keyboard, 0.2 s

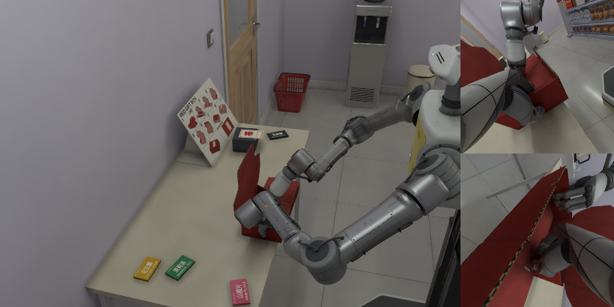R 98 1193 1448, -48 78 40, -49 14 -86, 0, tips 17 40 134, 21 54 134, 7 52 134, -11 48 129. L 73 1179 1239, 3 100 9, -32 9 -94, 4, tips 17 -41 133, 24 -61 134, 6 -61 133, -11 -62 130. Base. Camera 2064, -3 55 83, 100 5 0

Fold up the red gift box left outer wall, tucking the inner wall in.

L> f3 k1 j1 x4 middle 0 1 -1
